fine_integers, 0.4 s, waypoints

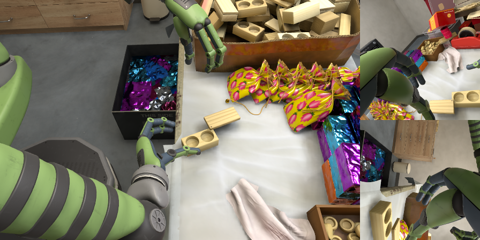R 670 -79 104, 60 65 -47, -70 71 9, 72, tips 15 -2 145, 23 84 143, 6 84 144. L 711 69 207, 19 -18 -97, -71 65 -26, 55, tips 15 -6 146, 23 -76 144, 6 -76 144. Camera 705 -386 611, -6 58 -81, 100 3 -6
67038,-7887,10402,-7458,19802,5687,7159,1522,-238,14452,2317,8392,14348,619,8448,14362,71100,6868,20725,-12152,27646,-3619,5519,1509,-578,14587,2308,-7586,14374,594,-7610,14355

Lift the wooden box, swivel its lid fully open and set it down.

66379,-10236,12629,-7474,19803,5720,7199,1541,-288,14453,2315,8348,14353,615,8469,14366,71121,6875,20718,-12152,27642,-3615,5566,1504,-559,14528,2307,-7583,14377,592,-7624,14358
